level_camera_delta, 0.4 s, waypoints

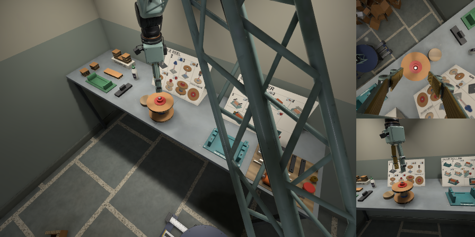R -113 585 683, 0 100 0, -20 0 98, 90. Base. Camera 864, 0 80 60, 100 0 0

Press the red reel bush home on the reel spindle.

done
